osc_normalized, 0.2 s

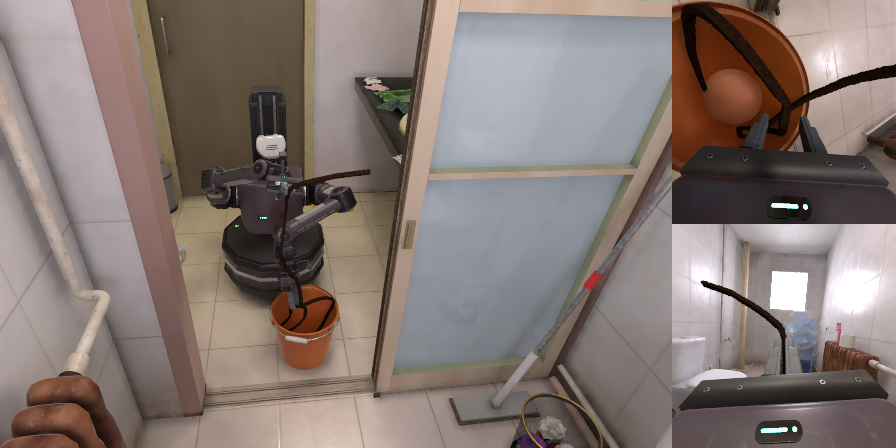R 706 59 914, 94 10 32, 5 -99 16, 4. L 581 76 327, 48 13 -87, 84 -35 41, 44. Camera 1818 22 1556, -82 13 -56, 13 99 4

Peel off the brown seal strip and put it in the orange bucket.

[0.000, 0.000, 0.000, 0.000, 0.000, 0.000, 0.99, 0.037, 0.024, -0.059, 0.000, 0.000, 0.000, 0.20]
